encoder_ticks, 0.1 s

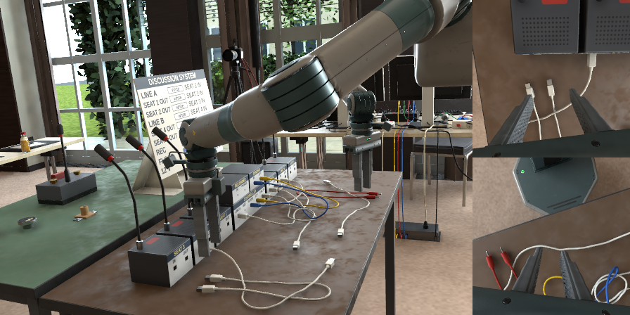R joints 67 30 -123 136 43 -77 -36, 297 -133 80, 1 0 -100, 45 89 1, 34. L joints 48 58 -70 95 68 -76 43, 549 425 91, 0 0 -100, 12 -99 0, 68. Torso joints 887. Base. Camera 46 1338 516, 41 -89 -21, -91 -40 -8
2815,2395,650,3593,2534,1171,1637,34,2598,2712,1256,3130,2818,1182,2534,68,887,0,0,2048

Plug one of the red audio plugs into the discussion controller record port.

2860,2525,586,3642,2496,1221,1359,65,2599,2713,1256,3131,2818,1181,2535,68,886,0,0,2048
